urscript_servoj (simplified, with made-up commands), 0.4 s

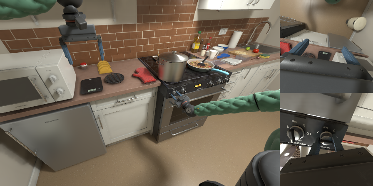R joints 80 79 -123 106 -60 -52 122, 745 -585 851, 100 0 0, 1 91 -41, 40. L joints 112 31 -86 110 113 -98 81, 642 6 1280, 0 0 -100, 0 100 0, 110. Torso joints 681. Camera 143 -36 1453, 74 -28 -61, -36 -93 0
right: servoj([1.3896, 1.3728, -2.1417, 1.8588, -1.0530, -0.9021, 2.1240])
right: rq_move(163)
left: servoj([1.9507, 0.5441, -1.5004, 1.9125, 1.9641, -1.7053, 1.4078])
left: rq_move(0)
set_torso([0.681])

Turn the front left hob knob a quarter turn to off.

right: servoj([1.3921, 1.3686, -2.1488, 1.8552, -1.0533, -0.9030, 1.7867])
right: rq_move(186)
left: servoj([1.9480, 0.5450, -1.5022, 1.9153, 1.9610, -1.7025, 1.4086])
set_torso([0.684])
